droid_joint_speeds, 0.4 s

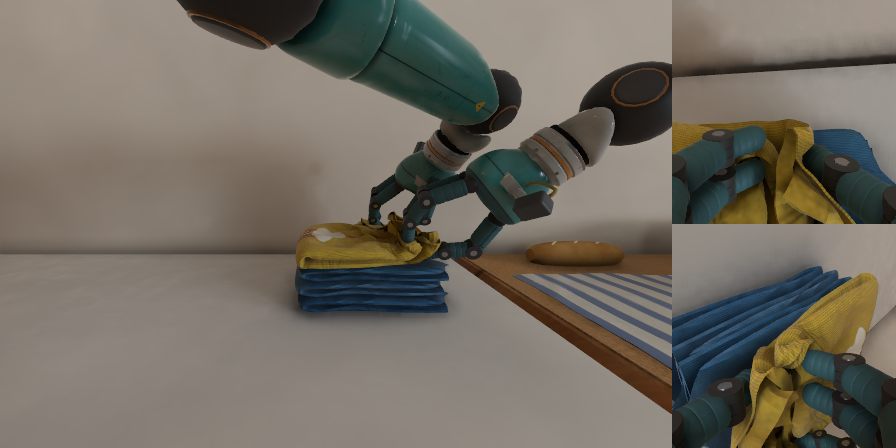R joints 96 82 -79 115 106 -26 -42, 539 -113 897, 34 70 -63, -7 69 72, 23, tips 0 -21 145, 12 19 146, -12 19 147. L joints 124 -5 -92 26 -116 83 -29, 675 -95 899, 58 37 -72, 12 -92 -38, 22, tips 0 20 145, 12 -19 147, -12 -19 147. Torso joints 396. Base. Head 0 10. Camera 190 0 979, 99 0 -17, 0 -100 0

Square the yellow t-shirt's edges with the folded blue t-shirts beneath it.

[0.00, 0.00, 0.00, 0.00, 0.00, -0.01, 0.00, 0.82, 0.000, 0.000, 0.000, 0.000, 0.000, 0.000, 0.000, 0.000, 0.000, 0.00, 0.01, 0.00, 0.01, 0.00, 0.00, 0.00, 0.82, 0.000, 0.000, 0.000, 0.000, 0.000, 0.000, 0.000, 0.000, 0.000, 0.000, 0.000, 0.000, 0.000, 0.00, 0.00]
